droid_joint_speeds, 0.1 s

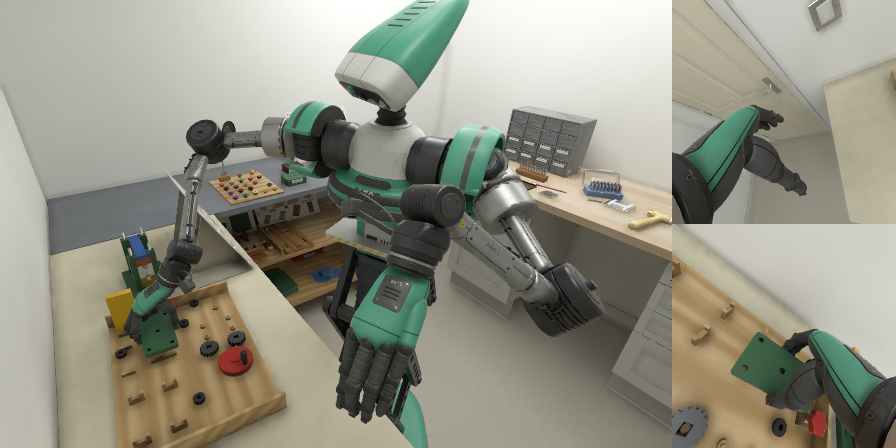R joints 83 72 -119 105 32 -50 93, 454 -382 930, -2 0 -100, 89 -45 -1, 69, tips 15 4 125, 23 89 126, 6 89 125, -10 42 56, -22 42 51. L joints 52 45 -27 114 48 -101 36, 496 226 1234, 0 0 -100, -100 0 0, 96, tips 15 12 123, 21 -106 124, 4 -106 125, -13 -107 122, -28 -104 102. Torso joints 416. Base. Camera 809 369 1631, -74 -47 -48, -55 84 2

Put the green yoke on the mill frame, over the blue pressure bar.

[0.35, 0.49, 0.24, 0.42, 0.46, -0.30, -0.66, 0.43, 0.000, 0.000, 0.000, 0.000, 0.000, 0.000, 0.000, 0.000, 0.000, 0.000, 0.000, 0.000, 0.000, 0.000, 0.000, 0.00, 0.00, 0.00, 0.01, 0.00, 0.00, 0.00, 0.00, 0.000, 0.000, 0.000, 0.000, 0.000, 0.000, 0.000, 0.000, 0.000, 0.000, 0.000, 0.000, 0.000, 0.000, 0.000, 0.000, 0.000, 0.000, 0.00]
